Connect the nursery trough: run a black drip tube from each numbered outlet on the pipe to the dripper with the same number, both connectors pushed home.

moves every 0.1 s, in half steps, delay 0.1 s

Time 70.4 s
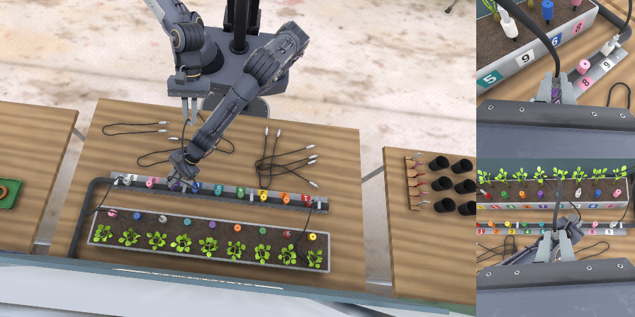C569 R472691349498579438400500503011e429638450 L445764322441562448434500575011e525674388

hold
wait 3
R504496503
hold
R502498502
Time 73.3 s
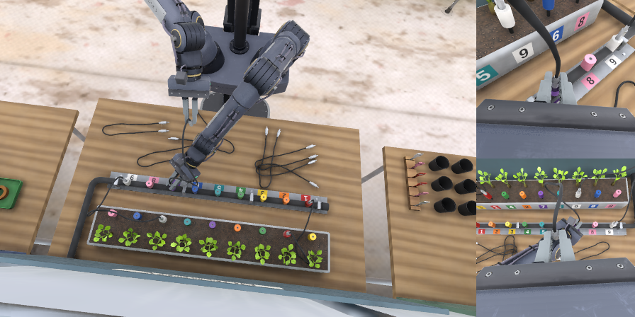C569 R472691350498579438400500503011e429638450 L445770321440560447434500575011e525680384

hold
hold
hold
hold
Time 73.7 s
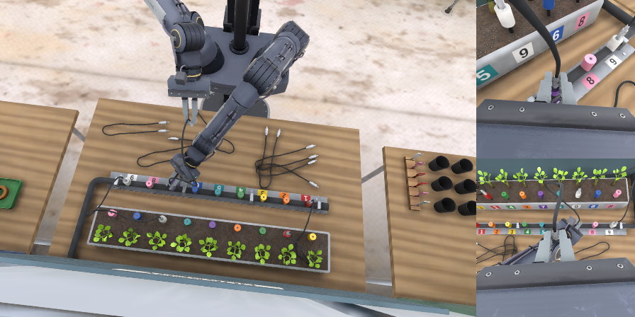C569 R472690349498579438400500503011e429638450 L445770321440560447434500575011e525680385

L503502506502500498500
L500496504500500500513
L500494502
hold
hold
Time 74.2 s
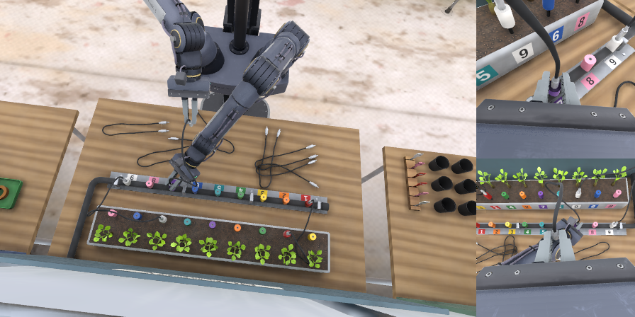C569 R472690349498579438400500503011e429638450 L444770321440560447434500575023e525680385

L506496503
L522484516
L544472533
L574464548504500500500
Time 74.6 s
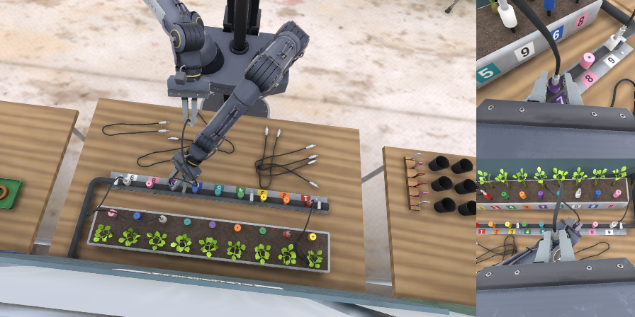C569 R472690349498579438400500503011e429638450 L447768323440560447434500575024e526677386

R504500500 L597466557512500499500
R509502477500498500500 L610472561525500493500
R514508450498496500500 L614480561537498488500
R519522423496494500500 L614488557546498484500
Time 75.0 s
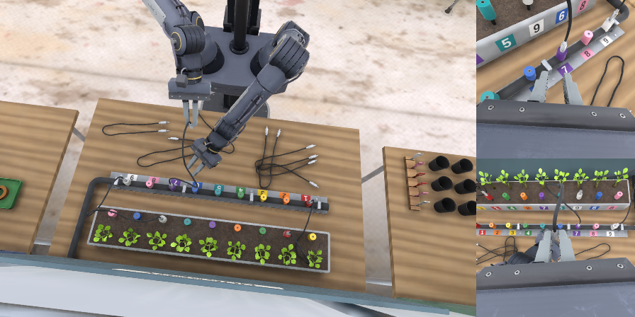C569 R473691346499579438400500502011e429638448 L468761335443569455433492574024e542664389

R526536410494492499500 L613494555550496482500
R527548404494492499500 L618496557554494477500
R525554408494492499500 L614498557553494476500
R524560411494490501500 L616502557555492471500
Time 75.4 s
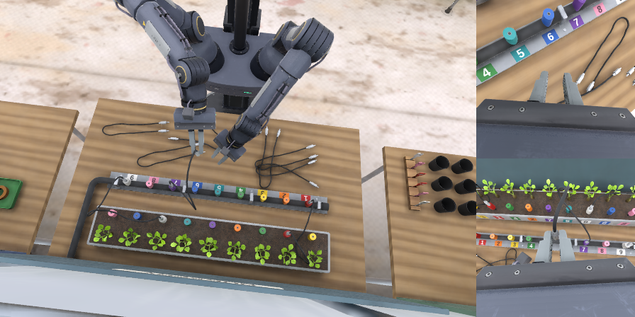C569 R478700326503577436400500497011e430644429 L492760347455587482429476566024e557653396

R522566413494490501500e512552414 L617506555557490469500
R520570417494492499500 L615510553556490465500
R519574421494492499500 L615514553556490461503e480516484
R519578425494490499500 L613516551553490457500
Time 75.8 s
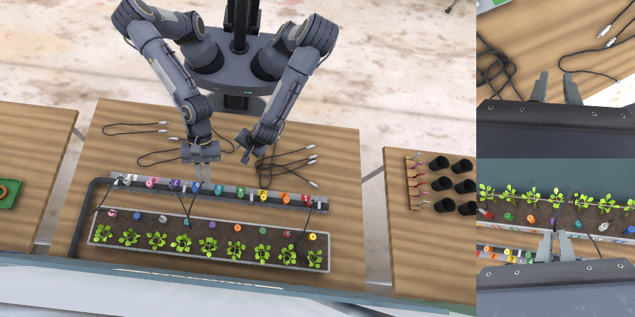C569 R483715307507575434401500490011e434655411 L517762359476595518418470549024e560651398

R518582429492492499500 L607518550551490456500
R515588436494494499500 L604524548549490452500
R513590442494494501500 L602530544546492450500
R509584455496494500500 L587534538541494455500
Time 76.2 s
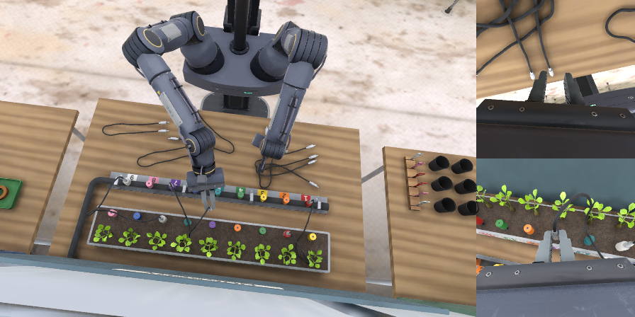C569 R487733292511572432401500484011e438668397 L539767369504586551407484533027e554658392

R504574467 L566534530532496462500
R500556482498498500500e505544475 L543534521519498476500
R499538492 L526530513
R500516498 L511518507502502498500
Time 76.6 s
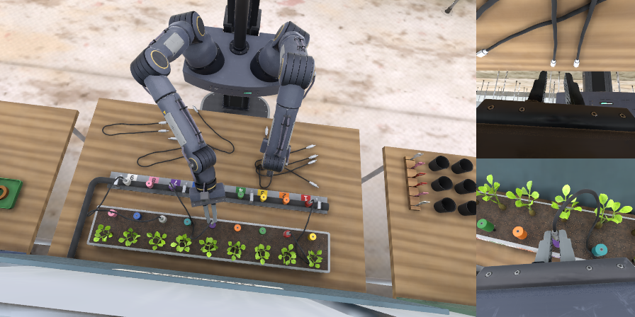C569 R488748285513571431402500482011e442679390 L552774374520571567404499529027e549670383

hold
L500500500500500500500
R498498502
hold
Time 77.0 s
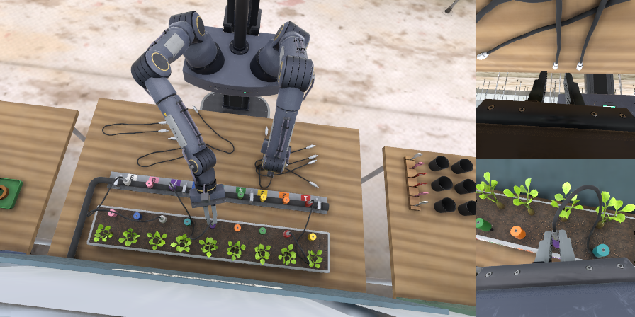C569 R488749285513571431402500482011e442681389 L553776374520571568404499529027e548672382

hold
L498498502
R498498502
L498500502
hold
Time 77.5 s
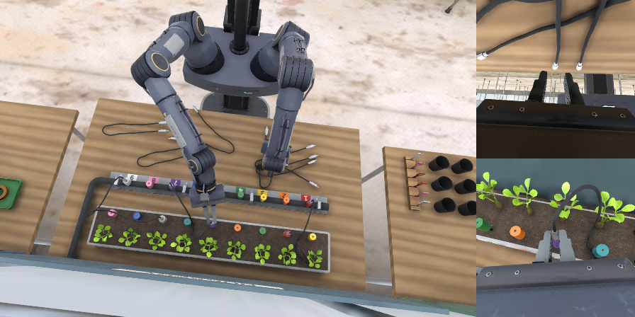C569 R487750285513571431402500482011e442681389 L553776374520571568404499529027e548672382

hold
L500498502
R500504504
R500512504
R500518504
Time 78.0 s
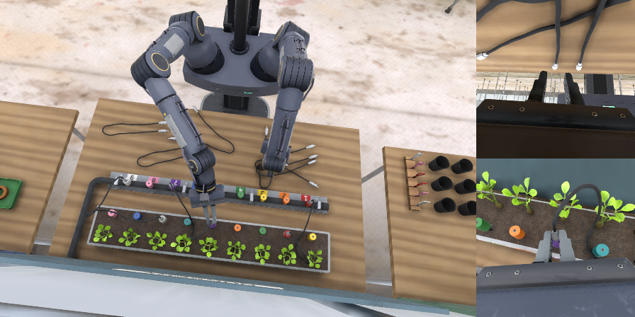C569 R487750285513571431402500482011e442681389 L553776374520571568404499529027e548672382

R500518502
R500516504
R500518504502500500500
R501518506
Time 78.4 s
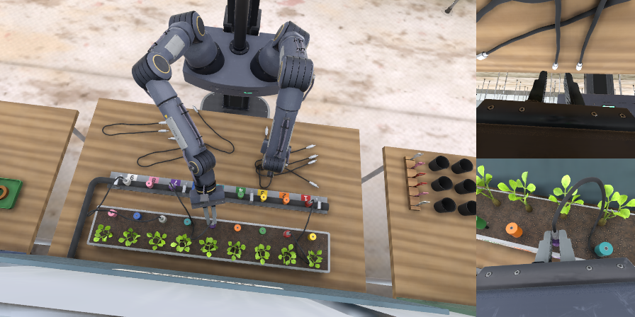C569 R487754285513571430402500482011e442682388 L553776374520571568404499529027e548672382

hold
hold
hold
hold
R501526508506500499500
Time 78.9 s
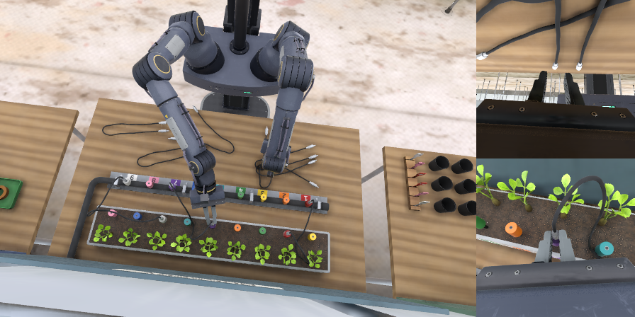C569 R487754285513570430402500482011e443682388 L553776374520571568404499529027e548672382

R499538510508500499500
R499550512510500501500
R500562514512500503500
R500564514
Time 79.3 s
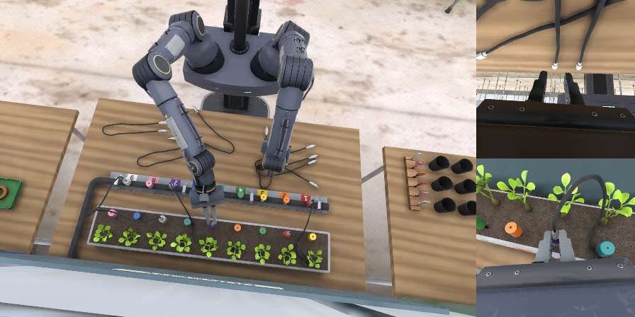C569 R487755285514570430402501482011e442683388 L553776375520571568404499529027e548672381

R499554512
R499526508508500503500
R501508506506500501500
R500502504504500502500
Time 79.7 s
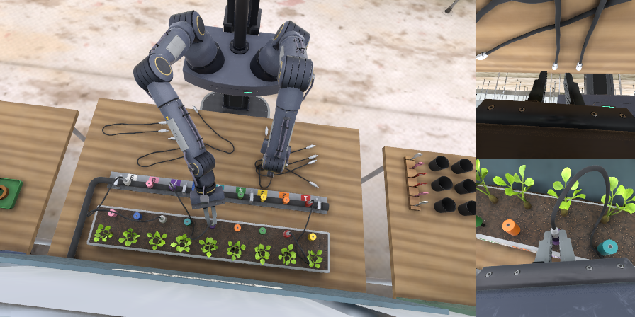C569 R487757285513570430402500482011e443683387 L553776374520571568404499529027e548672381

hold
hold
hold
R500500504500500500500
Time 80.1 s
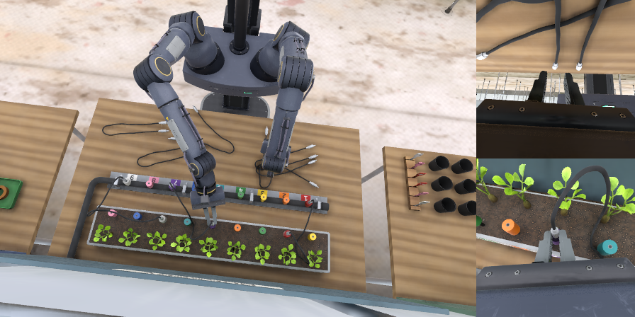C569 R487757285513571431402500482011e443683387 L553776374520571568404499529027e548672382

R500498502498500500510
R500498502500500500509
R500498502500500500500
hold
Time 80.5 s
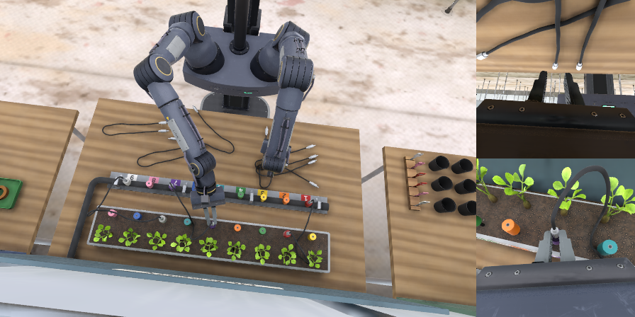C569 R487757285513571431402500482012e443683387 L553776374520571568404499529027e548672382

R500494502
R501472494
R502454486
R501464490
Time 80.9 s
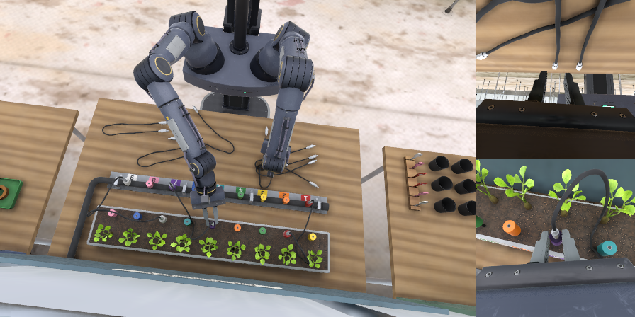C569 R488755284513571431402500482020e443683388 L553776374520571568404499529027e548672382

hold
hold
R500500502500500500480
hold
hold
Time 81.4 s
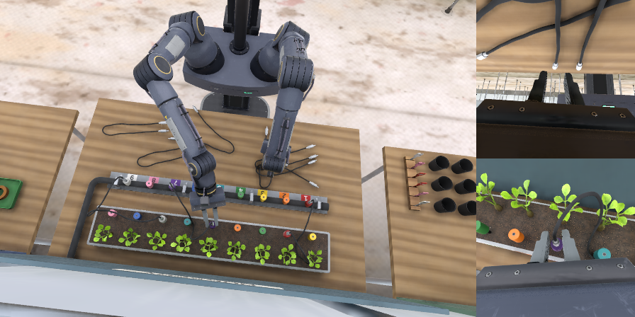C569 R488751283513571431402500482020e443682388 L553776374520571568404499529027e548672382

hold
hold
hold
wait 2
R499518506504500500500e495518493
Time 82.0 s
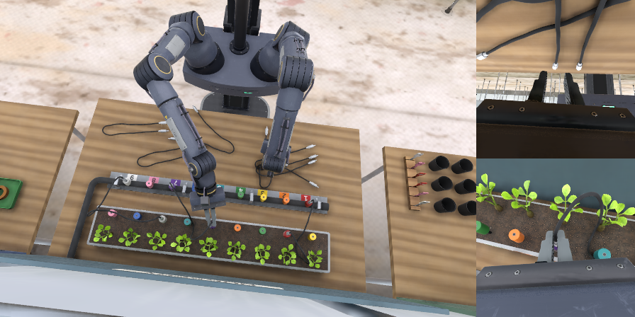C569 R488750283513571431402500482005e443682388 L553776374520571568404499529027e548672382

R499536510506500499500e495524491
R499552512508500501500e499528490
R498566516512500501500
R498570516
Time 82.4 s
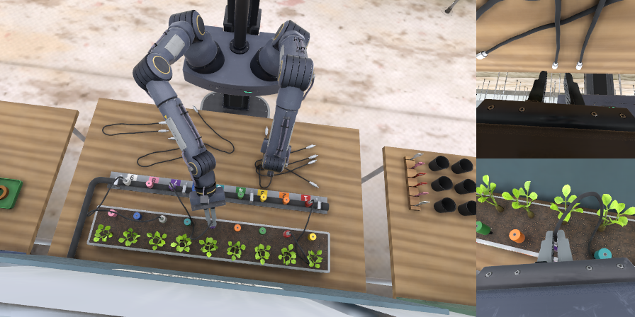C569 R488751283514570430402501482006e442683387 L553776375520571567404499529027e548672381

R496568519
R498566516
R499560512
R499540508511500505500
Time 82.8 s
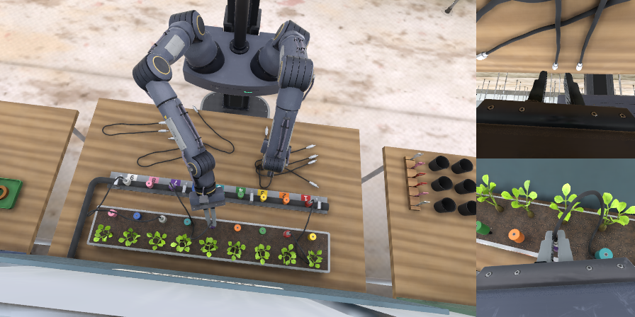C569 R488751283514569429402501482006e442684387 L553776375520571568404499529027e548672381

R499520506506500503500
R499516506
hold
R499514506
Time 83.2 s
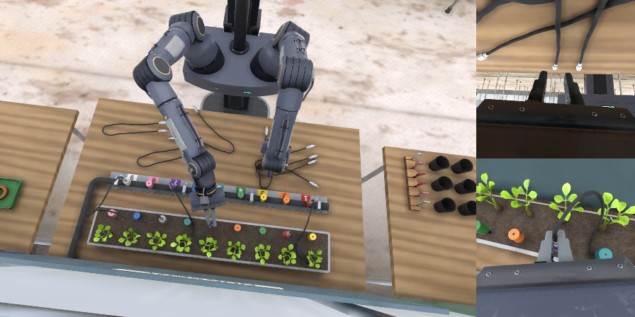C569 R488751283514571430402501482006e442683387 L553776374520571568404499529027e548672381

hold
L500500504
R498506504502500500500 L504508520
R500498504500500500518 L510516537500502500500
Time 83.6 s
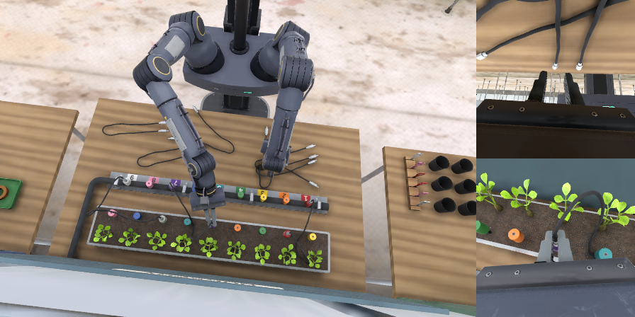C569 R488751283514571431402501482006e442683387 L553776375520571568404499529027e548672382

R500496504 L516524550500504498500
R500494504500500500500 L517530554
L511532543498502500500
L510530531
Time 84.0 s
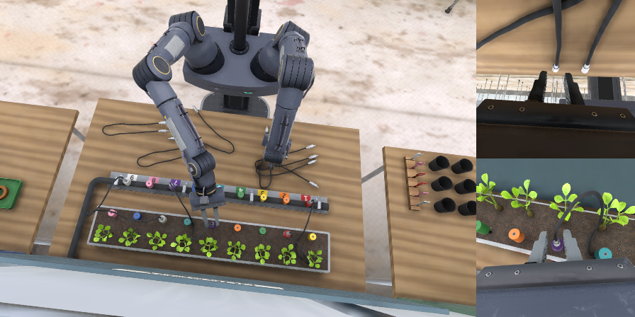C569 R488751283514571430402501482024e442683388 L556782385522571567405500531027e548671382

L506522517500502500500
R500500502 L503516510
hold
hold
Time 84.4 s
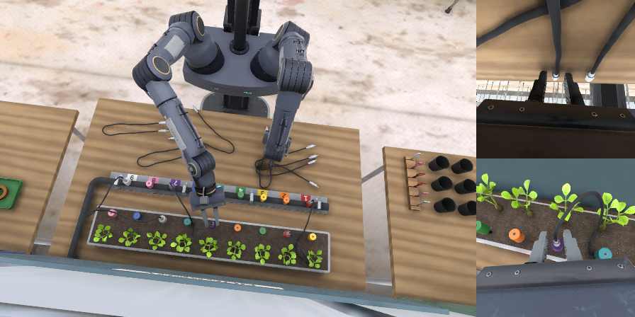C569 R488751283514571431402501482024e442683388 L557787388523571567405500532027e548673381

L498498502500500500473
hold
hold
hold
hold
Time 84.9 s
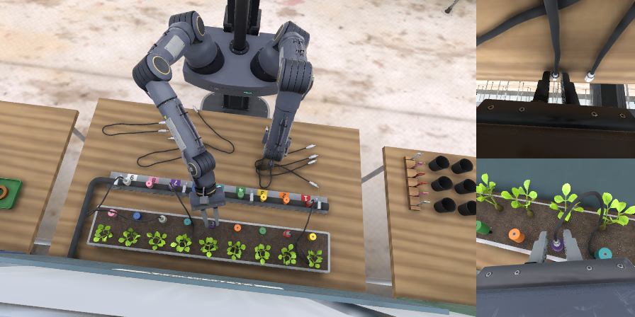C569 R488751283514571431402501482024e442683388 L557787388523571567405500532012e548673381

hold
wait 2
R495478525 L502474496494500503500
R492454551 L505446487488500503500
R488434582e468422552 L508420469479502507500
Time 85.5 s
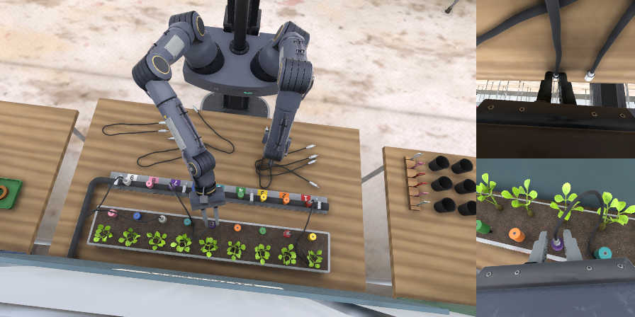C569 R487750284514571431402501481024e442681389 L557785388522572566405500532010e549671382

R490434606500498502500e464414569 L512410450471502511500
R496450619509488509500 L514410434467502514500
R507472626516476516495 L517416425467504512500
R527500624523462523500 L519422419467504510500
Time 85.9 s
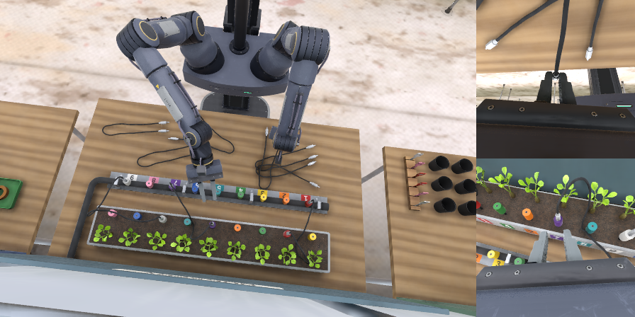C569 R485737305514572432402498478024e434663403 L559766377517585550406499533010e557654395

R548524619527452527486 L518426415467504512500
R567548605529448527500 L517438421473502509500
R579562589529446523482e511538458 L514450434481502506500
R587574572528446519500 L510466452488502503500
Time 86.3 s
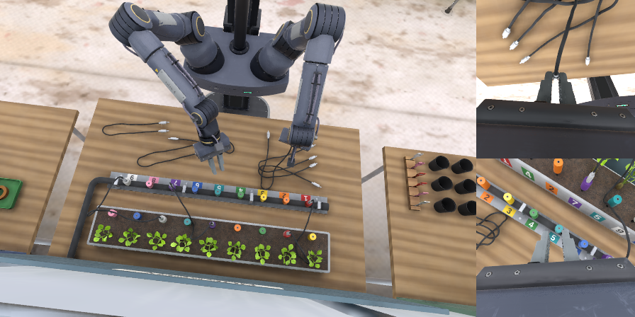C569 R494741330518586452416488447012e432659408 L563751360511595529407500536010e564647404

R589578558526448515495 L506478469
R592582547523452509500 L502488486
R589584538519456506500
R576582527515462504500
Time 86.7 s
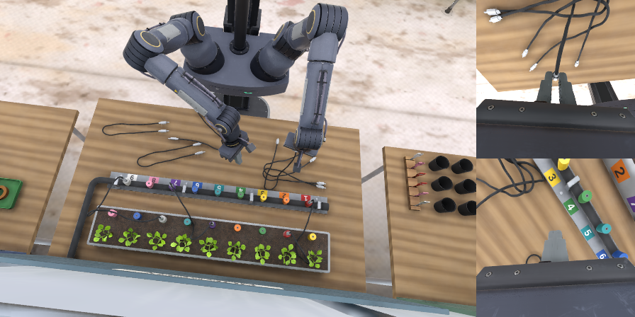C569 R514758343522595477444493418000e440671394 L565746352510597524407500537010e565647404

R559574519512472503500
R536558512506486501500e531554472
R517540506
R506520503500500500500 L498498502
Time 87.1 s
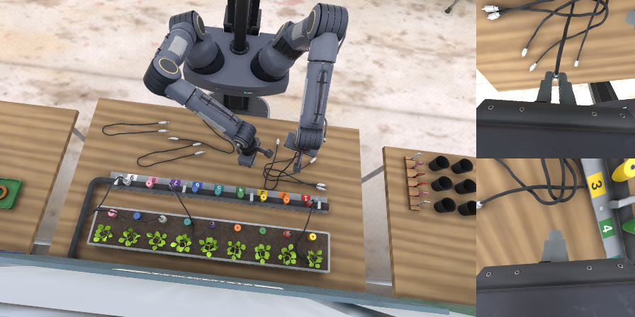C569 R527774347522597491463500407000e450685385 L565746352510597524407500537010e565647404

R500506502
hold
hold
R496474498
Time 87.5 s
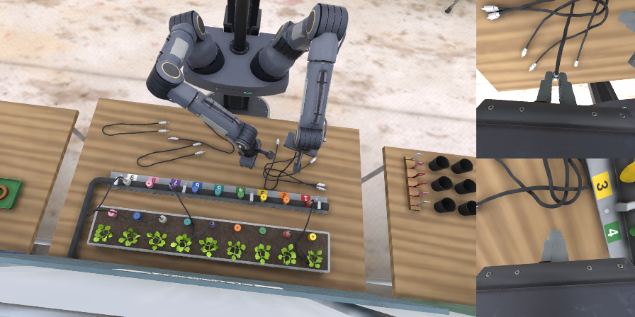C569 R528777347522597491463500407000e451687384 L565746352510597524407500537010e565647404

R497452494
R507448487
R520458482
R533476474
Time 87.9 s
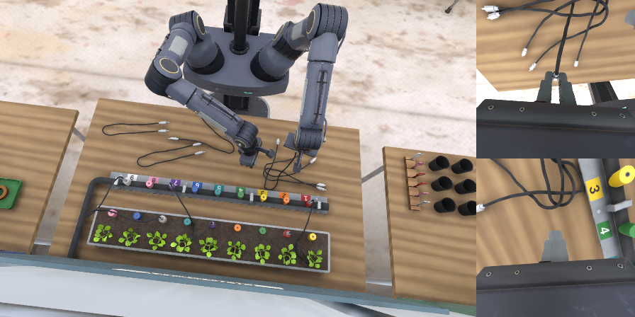C569 R528770346522597491463500407000e451684386 L565745352510597524407500537010e565647404

R539498475
R532522484
R517540494
R506552497
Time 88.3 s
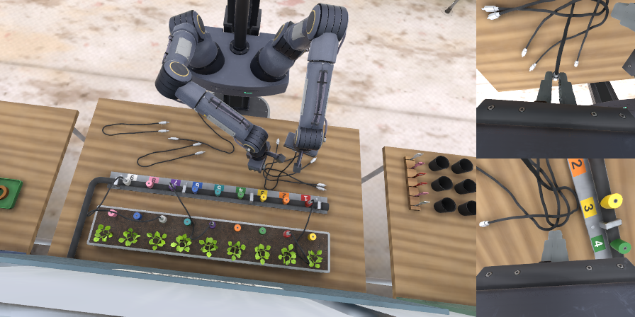C569 R536769341522597491463500407000e458687384 L565746352510597524407500537010e565647404

R500554498e503540488
R498556500e501542488
R498550500e505532491
R500536502
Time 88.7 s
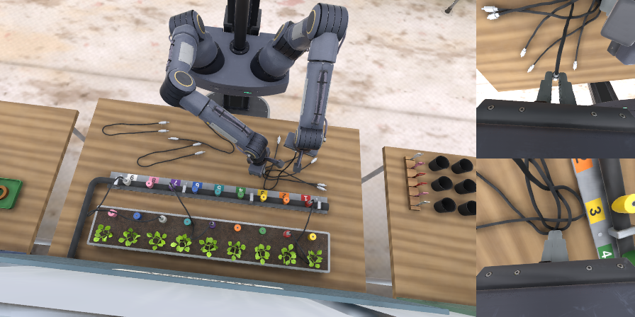C569 R536781340522597491463500407000e460695382 L565745352510597524407500537010e565647404

R500524502
R500514502
R498506500
hold
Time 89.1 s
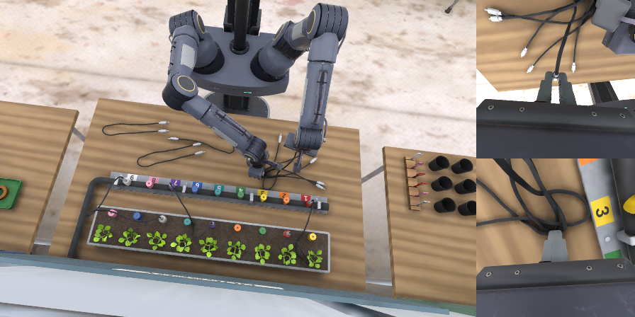C569 R537787340522597491463500407000e461698381 L565746352510597524407500537010e565647404

R498502502
hold
hold
hold
